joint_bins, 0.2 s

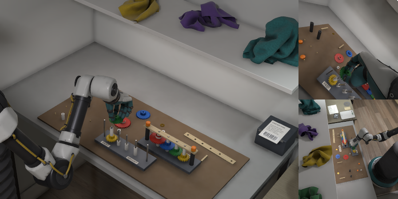R joints 21 20 115 21 -94 5, 506 -302 133, 0 0 -100, 100 7 0, 15, tips 16 31 124, 21 60 125, 4 62 125, -13 55 122, -28 57 109. Torso joints 308. Base. Camera -702 -1038 1263, 72 36 -60, 48 -88 5

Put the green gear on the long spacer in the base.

112 148 138 141 139 143 1 128 128 128 128 128 128 128 128 128 128 128 128 128 128 128 128 128 128 128
